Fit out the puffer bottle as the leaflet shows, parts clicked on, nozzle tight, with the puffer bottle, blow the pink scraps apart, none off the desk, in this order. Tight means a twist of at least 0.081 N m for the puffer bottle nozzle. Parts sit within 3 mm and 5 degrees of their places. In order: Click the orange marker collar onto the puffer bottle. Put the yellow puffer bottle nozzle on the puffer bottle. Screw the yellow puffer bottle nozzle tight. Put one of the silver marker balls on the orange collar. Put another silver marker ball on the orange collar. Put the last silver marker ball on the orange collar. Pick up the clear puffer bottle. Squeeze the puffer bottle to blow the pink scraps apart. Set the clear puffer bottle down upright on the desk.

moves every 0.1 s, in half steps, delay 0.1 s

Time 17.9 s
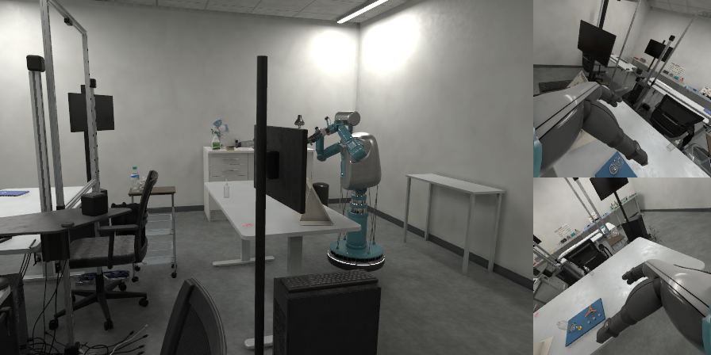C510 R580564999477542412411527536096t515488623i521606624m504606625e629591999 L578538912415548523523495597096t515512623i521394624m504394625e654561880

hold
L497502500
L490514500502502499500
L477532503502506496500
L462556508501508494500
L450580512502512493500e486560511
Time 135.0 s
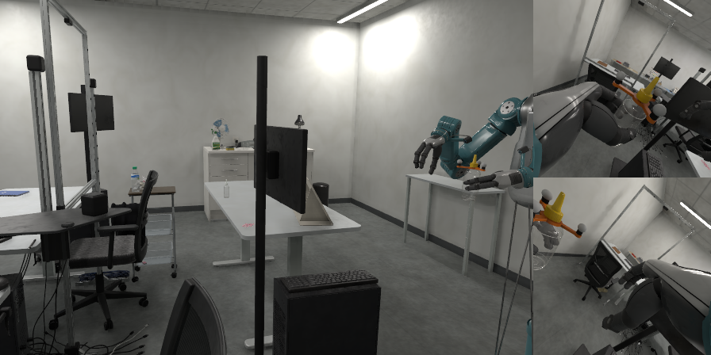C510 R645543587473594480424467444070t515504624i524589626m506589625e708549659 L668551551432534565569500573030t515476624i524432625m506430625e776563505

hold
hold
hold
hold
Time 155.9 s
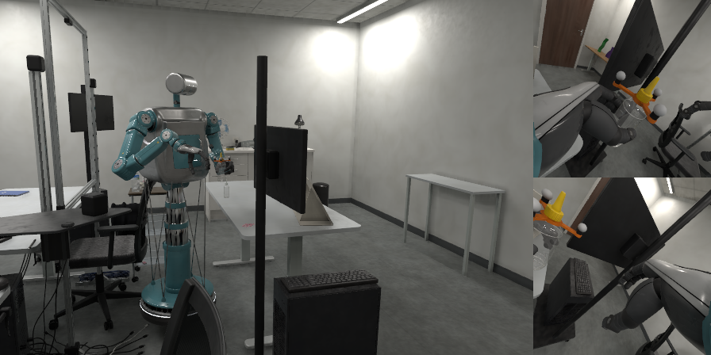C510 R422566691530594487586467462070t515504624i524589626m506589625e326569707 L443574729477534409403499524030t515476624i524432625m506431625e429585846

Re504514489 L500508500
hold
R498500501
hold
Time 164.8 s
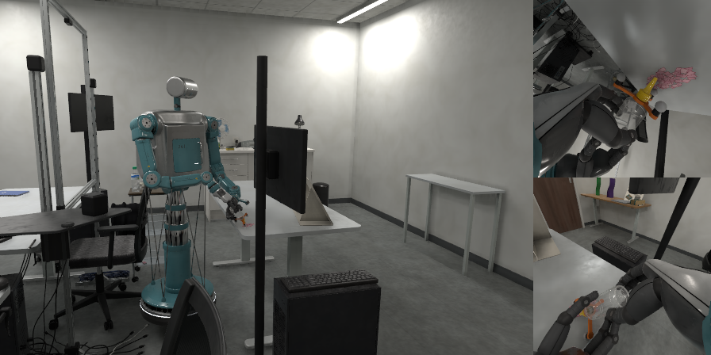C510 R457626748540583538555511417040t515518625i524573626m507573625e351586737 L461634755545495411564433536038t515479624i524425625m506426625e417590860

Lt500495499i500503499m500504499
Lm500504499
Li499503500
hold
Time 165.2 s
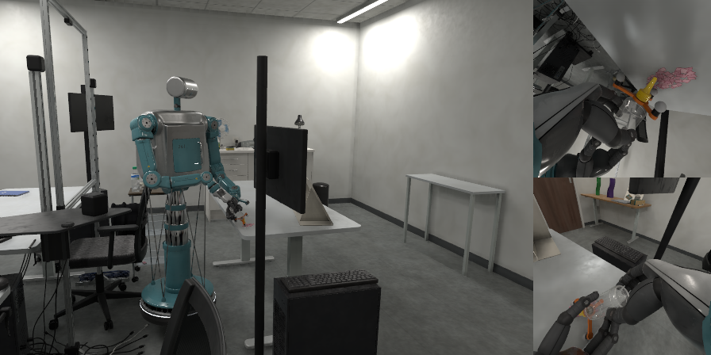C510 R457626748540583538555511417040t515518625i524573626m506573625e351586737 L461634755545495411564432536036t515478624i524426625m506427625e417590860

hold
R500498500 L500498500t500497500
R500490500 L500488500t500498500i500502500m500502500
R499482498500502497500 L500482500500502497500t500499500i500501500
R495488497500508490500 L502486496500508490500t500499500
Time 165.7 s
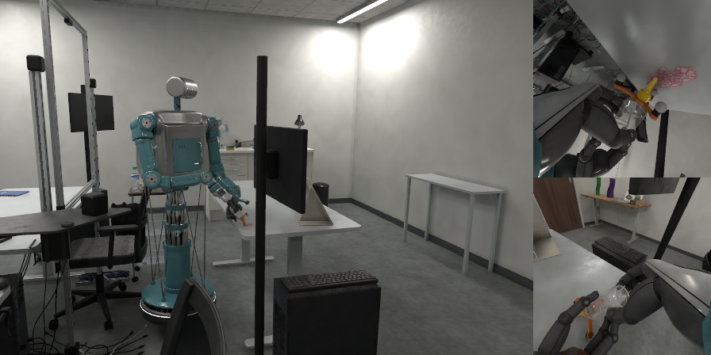C510 R457625748541583537555510417040t515518625i524573626m506573625e351586737 L461632755545495411564432536037t515479624i523426626m506426625e417590861

R491500495497514484500 L502498490497514484500t500499500m500502500
R491508495498516481500 L504504489498518481500t500499500i500501500
R493510495499514483500 L505506491499516483500
R496508498500508490500 L503504495t500499500m500501499
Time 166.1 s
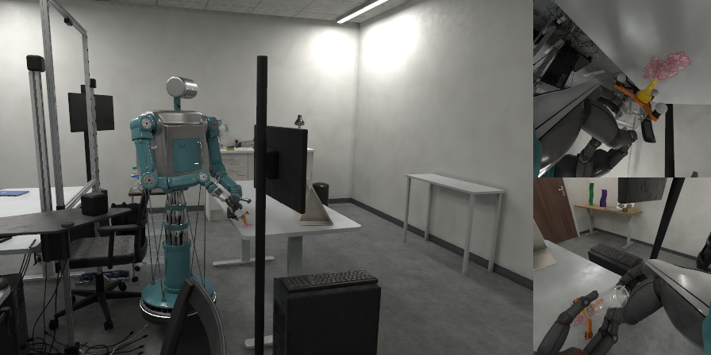C510 R456625747553579532548504412040t515518625i524573626m506573625e345588742 L461632753535489407559426531039t515480624i524426626m506426626e421589859

Li500501500
R500500500
hold
Lt501497500m500502500
Rt500511498i499494499m500495499 Lt502487498i499506499m500507499
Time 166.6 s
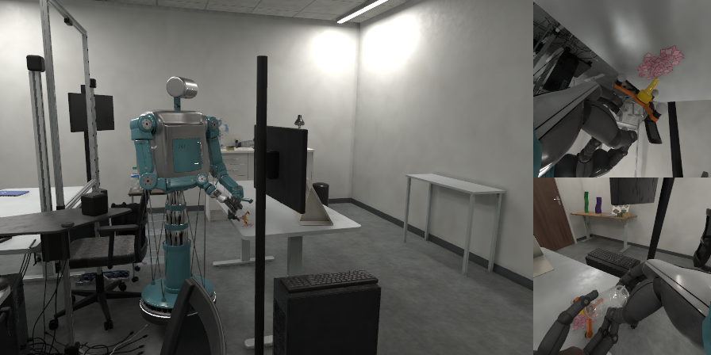C510 R456625746556577531546502411040t515518625i524573626m506573625e345589743 L462632753533489406558424530040t515480625i524426626m506426625e421589859

Rt502525493i498487497m500489496 Lt503473493i499513497m499513496
Rt503537487i498481495m500482494 Lt504463486i498520495m499519493
Rt504538485i498480494m500481493 Lt503467486i498518494m499518493
Rt504536486i498479494m499481493 Lt503470486i498520493m500518493
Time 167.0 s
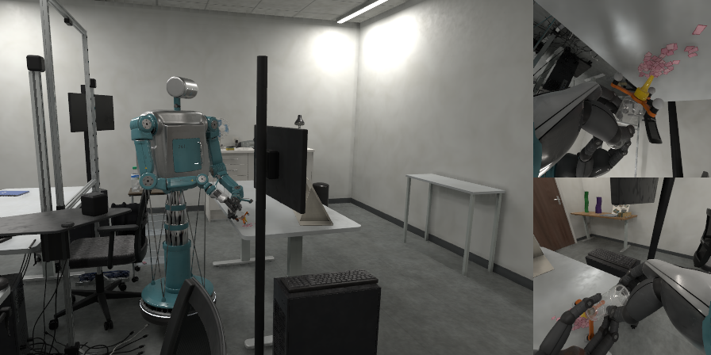C510 R456625747556577531546502411029t515526623i524570625m506569624e345589743 L461632752533488406558425530016t516465622i523433624m506434623e421589859

Ri497478493 Lt503474488i498519494m500517494
Lt503473488i498520494
Rm500483493 Lt503472487m499517493
hold
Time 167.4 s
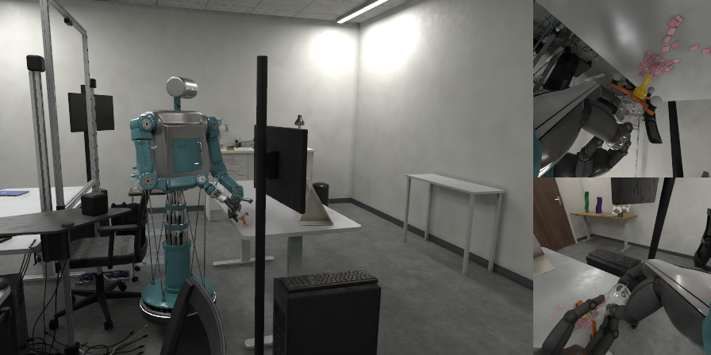C510 R456625747556577531546502411026t515527623i525569625m505567624e345589743 L461632752533489406559425530014t515465622i522436625m507437624e421589859

hold
hold
Ri496481494m499484493 Li499517493m498515493
R499498496500502500500t504527491i497484496m499488495e504494476 Lt502477491i499514495m498512495
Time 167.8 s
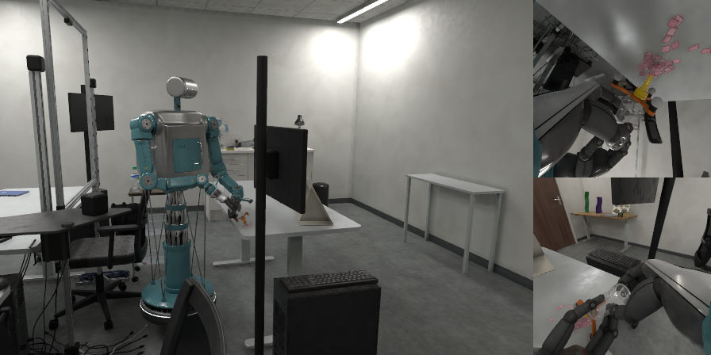C510 R456625747556577531546502411026t515527623i525568625m506567624e345589743 L461632752533488406559425530014t515465622i523436625m507437624e421589859

Rt503519495i498488497m500491497e509486451 Lt501485495i499510497m499508497
Rt502512497i498492498m501495498e516480438 Lt500492498i499506498m499505498
Rt502508499i498493499m501497499e519476435 Lt500495499i500504499m500503499
Rt501506499i499495499m500498499e523472437 Lt500496499i500503499m500502499
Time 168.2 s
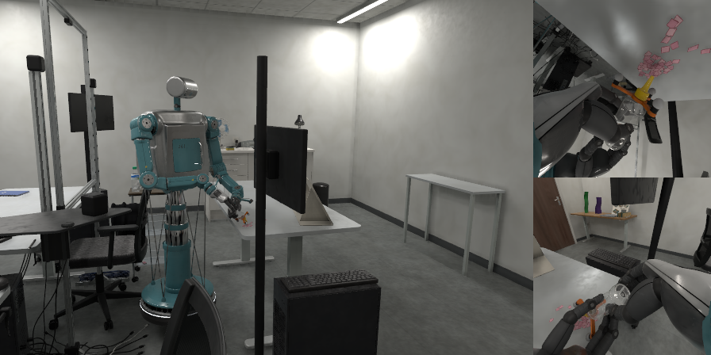C510 R456625747556577531546502411029t516525624i524570625m506568625e348585732 L462632752533488406559425530020t515470624i523435625m506435625e421589859

Rt500505499i499495499m500498499e526470440 Lt500495498i500503499m500502499
R499500498498502501500t500505499i499496499m500499499e525470451 L500500503500502500500t500495498i500503499m500502499
R496500501498506501500t500502500i500499500m500499500e515484477 L498500504500506500500t500496500i500502500m500502500
R490500503500514500500t500501500i500501500m500501500e504500505 L497500505500512500500t500497500i500501500m500501500
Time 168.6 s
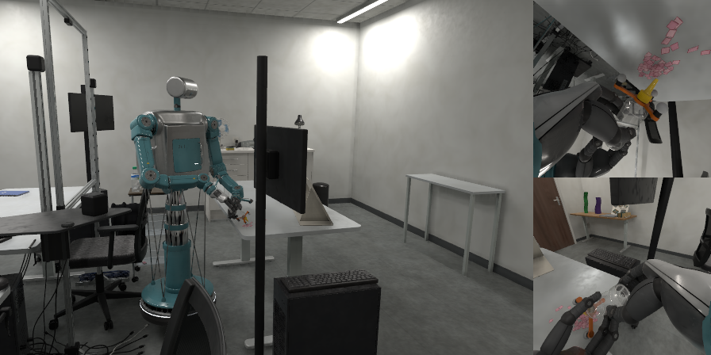C510 R456625747556577530545502411033t516522624i524570625m506569625e352580723 L461632753532488406559425529029t515476624i524432625m507432625e422589859

R483500511501520502500t500501500i500501500 L494500508500520500500t500497500i499501500
R481498515501526502500t500500499i500501500m500501500 L492500509500526500500t500497499i499500499m500501499
R483498517498528501500i500501500m500501500e508514535 L492500509500528500500t500498499i500500499m500500499
R484500518498530501500t500501500i499501500m500501499e511512535 L492500509501530502500t501502499i500496499m500497499
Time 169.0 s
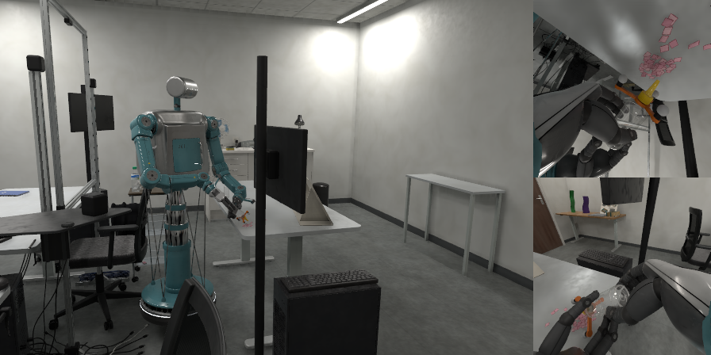C510 R453625749560577522530503405039t516519624i524573626m506571626e352583729 L459632754517488402563425520036t514480625i523429626m507429626e427588858

R486500517498530501500 L495498509501530502500t501501499i500496499m500496499
R485500520500528500500t500502500 L496498508500528500500i500496500
R488498520500528500500 L495500509500528500500t500498499i500498500m499499499
R490500519501526502500t500503499i500499499 L496500508501526502500t500496500i500502500m499502500
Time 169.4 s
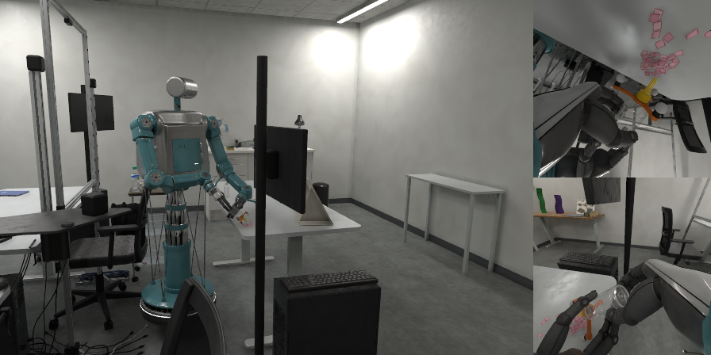C510 R449625752563577509510503401041t516518624i523574626m506573625e354585738 L457632756497489401566425506043t515482624i524424625m507424625e434586856

R493500514500520503500 L498498507501522502500m500503500
R495500509498514501500t499502500i500498499 L498498504500516500500
R497500505500508500500t499503500i500497500m500498500 Lm500503500
Ri500498500
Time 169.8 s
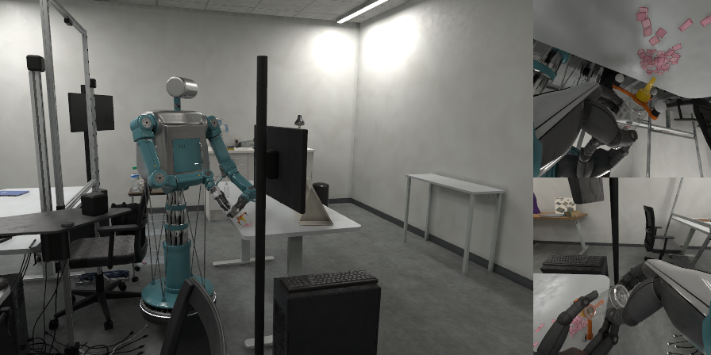C510 R448625754563578500497503400040t516518624i524574625m506573625e356586744 L456631757483489402566425497040t515480624i524425625m506425625e439585853

Rm500499500
hold
Rt500503500
Rt501514498i499494499m500494498 L500500500t500487497i499506499m500507498
Rt502527493i499487497m500487495 Lt502473492i499513497m500514495
Rt503539486i498480495m499481493 Lt504462485i498520495m499519492
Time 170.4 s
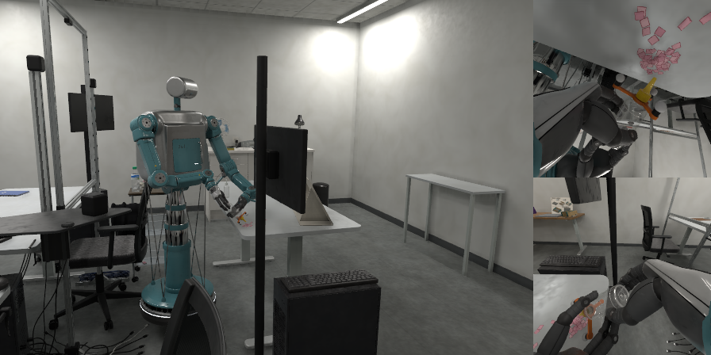C510 R448625755563578500496503400035t516522624i523572625m506571625e356586744 L456631757483489402566425497034t515476624i523427625m506428625e438585853

Rm499482493 Lt503468487m499517493
Rt504535486i498480495m499481493 Lt503472488i498518495m499517494
Ri497479494m500483493 Li498518494m500517494
Lt503473488i498519494m500517494
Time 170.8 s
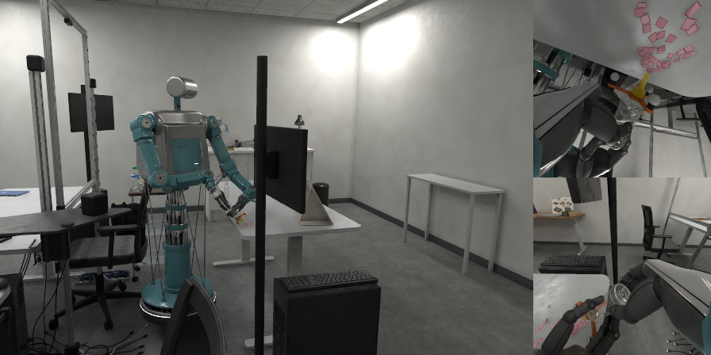C510 R448625755563578500496503400026t515528623i524570625m505567624e356586744 L456631757483489402567425497015t515464621i523434624m505436623e438585853

Lt504471487i498519494m500517493
hold
hold
hold
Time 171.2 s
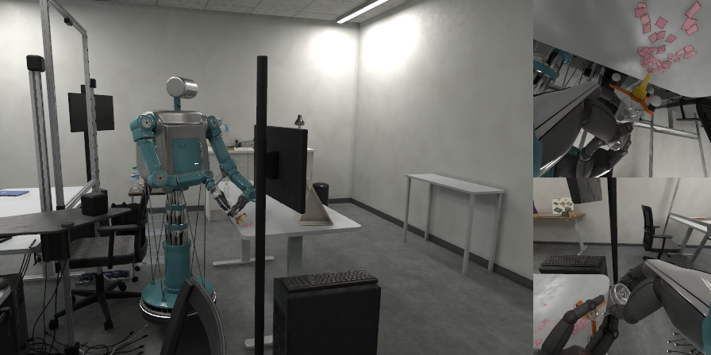C510 R448625755563578500497503400026t515528623i524570625m505567624e356586744 L456631757482489402567425497014t515465622i522435624m506437624e438585853

R499498496t503522493i498486497m500489496 L504502502t502480492i499513496m499511495
R501498494t501505499i500497499m500497499 L506502501t500495498i500503499m500503499
R504500492499502498500t500499500i500501500m500501500 L509502498499500498500t500501500i500499500m500499500
R505500493t499500500i500501500 L507502496i500499500m500499500
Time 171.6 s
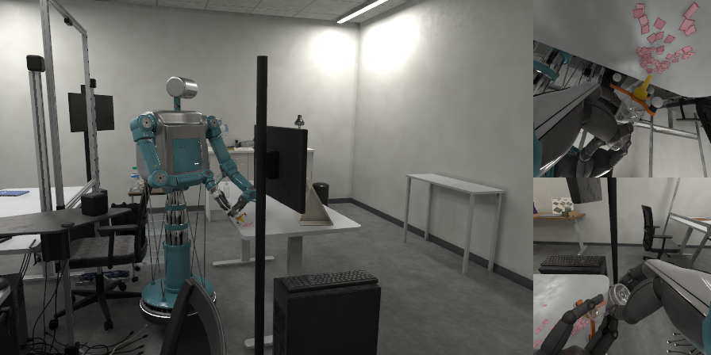C510 R449625754563578500496503400032t516523624i524572625m505568625e356586744 L457631756482489402566425497024t515471624i523432625m506433625e439585852

R506500492t499501499i499501500m500501499 L506502495499500498500t500496499i499500500m500501499
R506500492497502500500t499501499i499501499m500501499 L508502494t500495498i499501499m500502498
R506500492m500501499 L508500494499500498500t500502499i500497499m500498499
R508500494t500503500 L509500495t500503499i501496499m500497499
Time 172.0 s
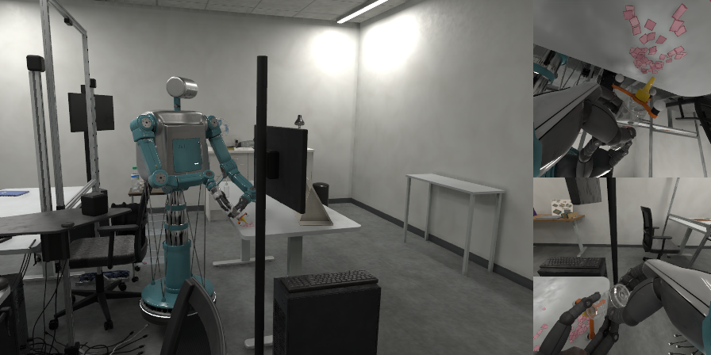C510 R450625753563577499495502400038t515520623i523574625m505571624e357586744 L458632755482488402566425498034t515477624i523427625m506428625e440584850

R505500493499500498500t500501501i500501501m502501501 L507500496t500503500i501496500m500498500
R503500495t500503501i500500501m502499501 L506500495499502498500i501497500
R503500495t500503500m501499500 Lt500498500i500501500
Ri500498499m500498499 L503500497t500496500
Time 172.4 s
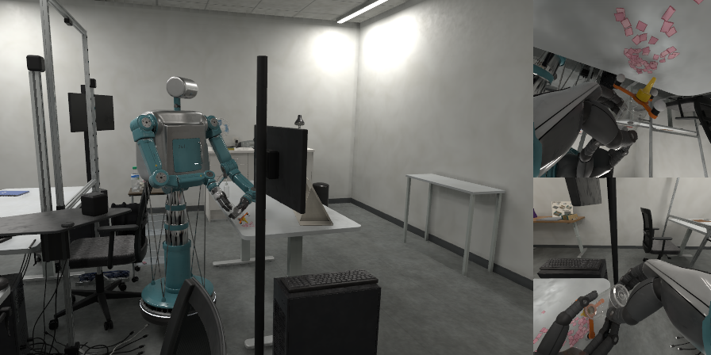C510 R451625752564577498495501400039t515520624i523575626m507573626e358586744 L459632754481487403565424498042t515480624i524423625m506424625e441584848

L502500499
Ri500499500 Lm500502499
Rt500504500m500498500 Lt500498500i500502500
Lm500502500
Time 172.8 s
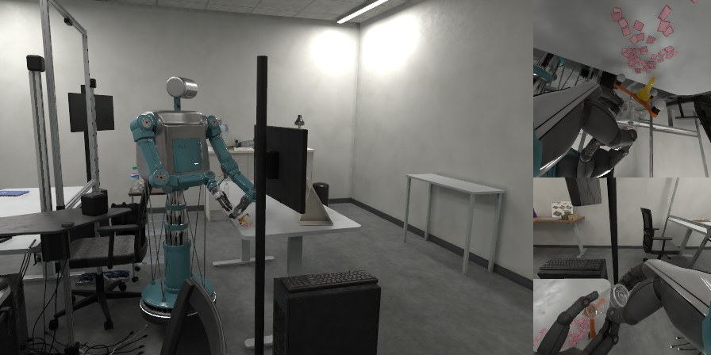C510 R451625751564577498495501400039t515520624i524575625m506572625e358585744 L460632754481487403565424498040t516479624i524423625m506425625e441584848

hold
Rt501513497i500494499m500494498 Lt500489498i500506500m500506499
Rt502526492i499487497m499487495 Lt502475493i499513498m499512496
Rt504538485i498481495m499481492 Lt503463486i498519495m499518493
Rt504536486i498481495m499482493 Lt504467486i498518495m499517494
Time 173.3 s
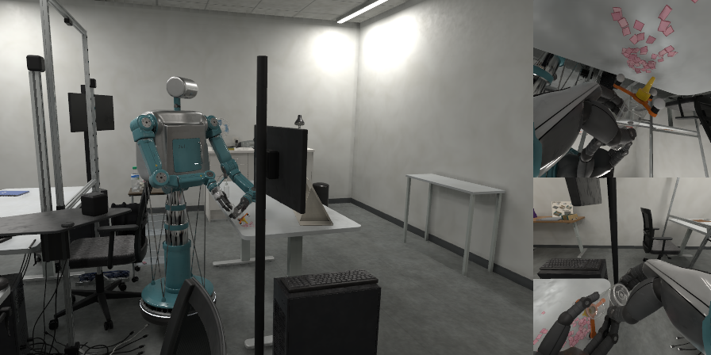C510 R451625752564577498495502400030t515526623i524572625m506569624e358585744 L459631754481487403565424498027t515471623i523429625m506430624e441584848

Rt505535486i498480495m500482494 Lt504470487i498519495m500517494
Lm500516495
Rm500484494 Lt504472487i499517495m500516495
Lt504469486i498518495m499516494
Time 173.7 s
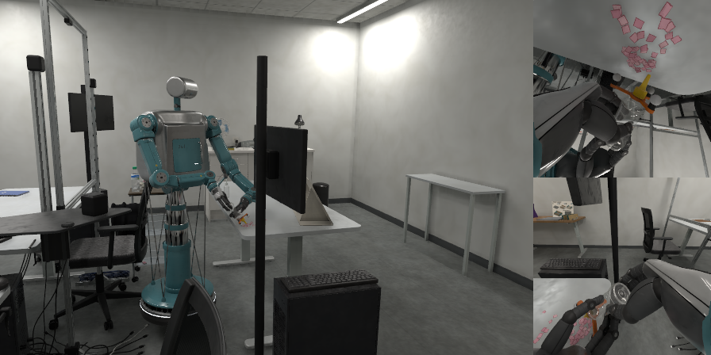C510 R451625752564577498496502400026t516528623i525570625m506566624e358585744 L459631754481487403565424497015t515465622i523434624m506436623e441584848

Lt505468485i498518494
Rt503527490i497486496m500488495 Lt503475490i498513496m499512495
R496498498t501509498i499495499m500496499 L498502501t501492497i500505498m500504498
R492500496499502498500t500499500i500501500m500501500e496500493 L494502502502500499500t500501500i501500500m501500500
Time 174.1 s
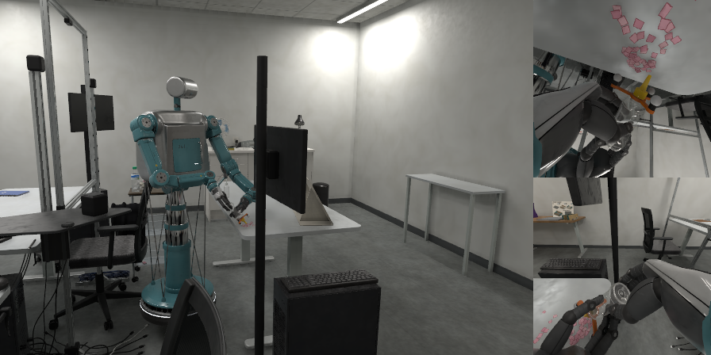C510 R451625752564577498496502400027t516527623i524571625m506566624e358586744 L459631754481487403565424497015t515466622i523435625m506436624e441584848

R487500497500502497500 L490502500503500497500t500501500i501499500m501499500
R485500497503502497500t500501499i500501500m500501499 L486500499i500500499m500500499
R480500498t500501499i500502500 L482500500503500497500t500495498i499501499m500501499
R477500498503502497500m500500499 L479500499503502497500t500499498i499497499m500498499
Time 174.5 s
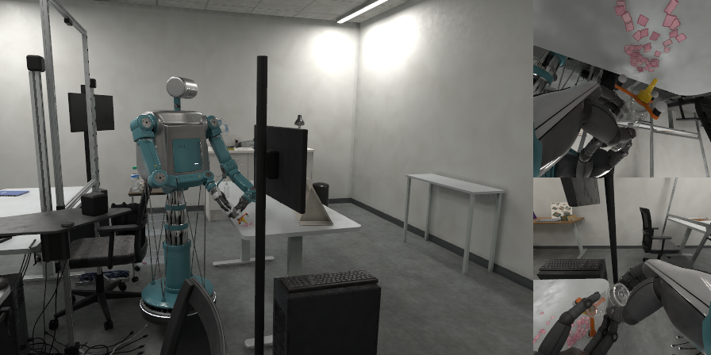C510 R449625751565576498495503400036t516522624i525574625m506570625e355586742 L457632754481489402564423496031t515475624i524429625m507430625e439584850

R477502498 L479500499502502496500t500501499i500496500m500497499
R477502498502502496500t500504500 L480500498502502496500t500501500i500496500m500497500
R480500498 L483500498t501500500i500497500
R486500499502500499500t500505499m500498499 L486500499502500499500t500498500i500501500m500501500
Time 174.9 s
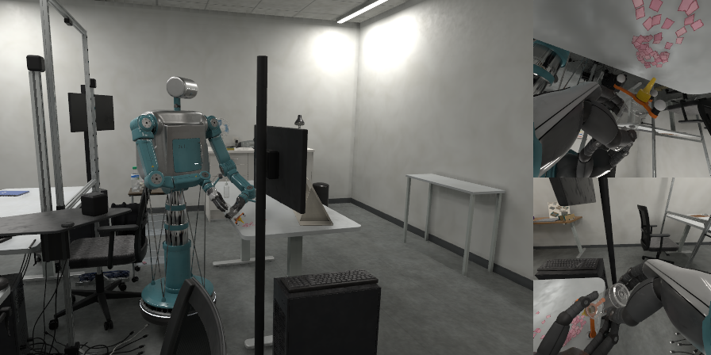C510 R444625751567574499493504400038t516521624i525575625m506571625e350587741 L452632753479491403562422494041t515480624i524423625m507425625e438585852

R489502499502500499500t500505499 L490500500502500499500t500497500i500503500
R492502499t500505499 L493500501502502499500
Rt500505499m500497499 Lm500502500
Lt500497500
